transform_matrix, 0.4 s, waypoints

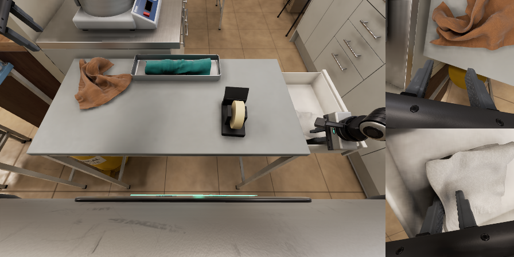R 354 -440 728, 31 0 -95, 95 0 31, 20. L 526 431 982, 31 -7 -95, -95 0 -31, 50. Base. Head 0 62. Camera 104 0 1250, 47 0 -88, 0 -100 0
right matrix: -0.001 0.950 0.311 0.354 1.000 0.002 -0.003 -0.440 -0.004 0.311 -0.950 0.728; gripper: 0.020
left matrix: -0.017 -0.951 0.309 0.526 -0.998 -0.004 -0.068 0.431 0.066 -0.309 -0.949 0.982; gripper: 0.050
base: 0.000 0.000 0.000
head: 0.002 1.083

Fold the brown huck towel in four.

right matrix: -0.001 0.951 0.311 0.355 1.000 0.003 -0.004 -0.440 -0.004 0.311 -0.951 0.738
left matrix: -0.017 -0.951 0.309 0.526 -0.998 -0.004 -0.068 0.431 0.066 -0.310 -0.949 0.982
head: 0.005 1.081
